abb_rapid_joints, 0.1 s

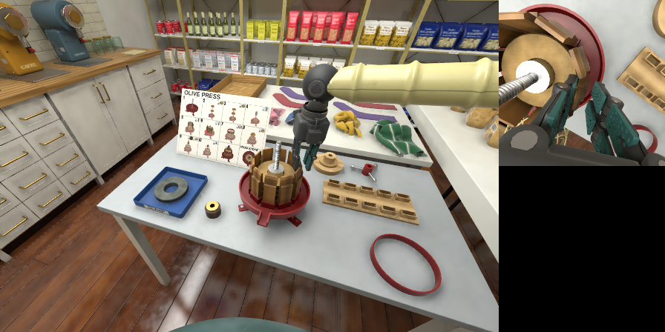R joints 120 36 71 112 -66 -79 -120, 646 -51 960, -1 3 -100, 19 -98 -4, 24. Torso joints 494. Head 11 40. Camera 134 15 1353, 75 14 -64, 19 -98 0
MoveAbsJ [119.9,35.7,71.2,112.2,-66.4,-79.5,-120.4], vmax, fine, tool0;
g_MoveTo 23.8;
Set_torso [494.3];
Set_head [10.7,40.0];

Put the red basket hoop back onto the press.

MoveAbsJ [120.3,35.7,71.3,112.0,-65.9,-79.8,-120.6], vmax, fine, tool0;
Set_head [10.8,39.9];
